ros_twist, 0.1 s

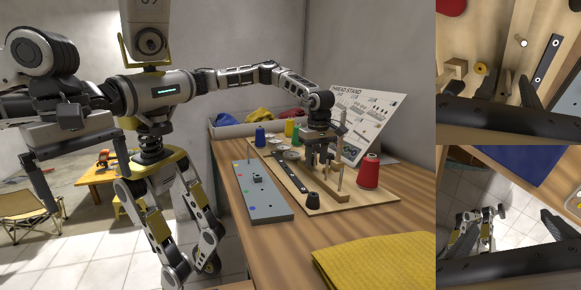R 310 -347 1037, 0 0 -100, 0 -100 0, 110. L 531 251 873, 0 0 -100, -70 -71 0, 40. Base. Camera 681 -445 1208, -60 72 -35, 79 61 -9

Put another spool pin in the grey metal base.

right_twist: {linear: {x: 0.000, y: 0.000, z: 0.000}, angular: {x: 0.00, y: 0.00, z: 0.00}}
right_gripper: {position: 0.110}
left_twist: {linear: {x: 0.000, y: 0.001, z: -0.050}, angular: {x: 0.00, y: 0.00, z: 0.00}}
left_gripper: {position: 0.040}
cmd_vel: {linear: {x: 0.000, y: 0.000}, angular: {z: 0.00}}
